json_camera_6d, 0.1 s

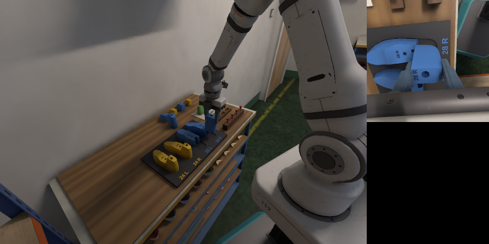R 133 -12 783, 8 81 59, 75 34 -57, 43. Base. Camera 589, -8 -81 -58
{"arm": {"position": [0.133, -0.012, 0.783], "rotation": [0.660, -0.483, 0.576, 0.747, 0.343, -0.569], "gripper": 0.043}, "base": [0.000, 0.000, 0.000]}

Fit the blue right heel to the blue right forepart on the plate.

{"arm": {"position": [0.134, -0.012, 0.784], "rotation": [0.661, -0.482, 0.576, 0.747, 0.344, -0.569], "gripper": 0.030}, "base": [0.000, 0.000, 0.000]}
